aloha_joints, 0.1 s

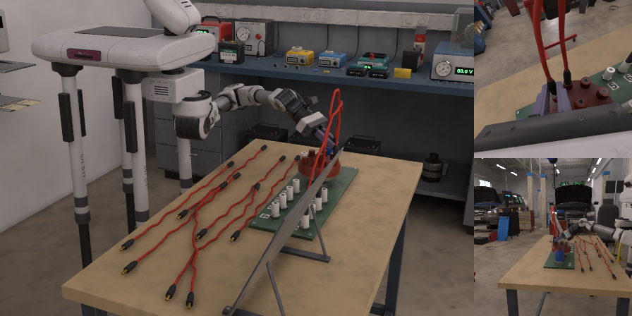R joints -95 91 75 137 111 48 -37, 712 96 966, 83 -22 -51, -27 -96 -1, 14. Torso joints 519. Base. Camera 1122 -1614 1566, -38 86 -35, 91 41 0
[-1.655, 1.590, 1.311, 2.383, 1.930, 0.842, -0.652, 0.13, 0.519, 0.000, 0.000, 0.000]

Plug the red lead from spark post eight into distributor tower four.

[-1.659, 1.573, 1.335, 2.390, 1.958, 0.839, -0.655, 0.00, 0.519, 0.000, 0.000, 0.000]
